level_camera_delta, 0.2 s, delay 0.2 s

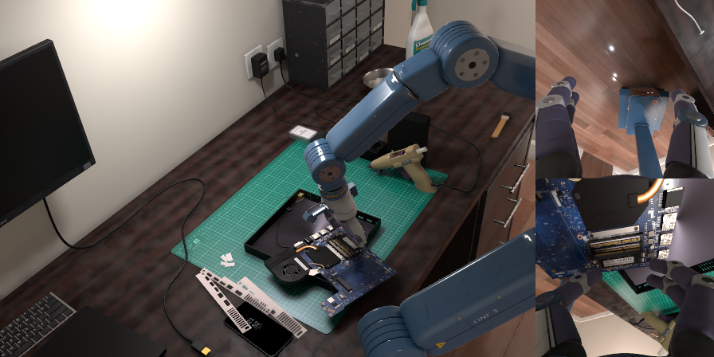R 94 894 929, 21 97 14, -47 -2 88, 59, tips 0 -38 137, 12 39 138, -12 37 138. L 92 828 417, 0 100 0, -14 0 99, 126, tips 0 75 145, 12 -74 147, -12 -74 147. Camera 958, -6 61 79, 100 10 0

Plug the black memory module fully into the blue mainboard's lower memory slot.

R482500518505495513499t500500500i500499500m500500500 L500500500500500500500
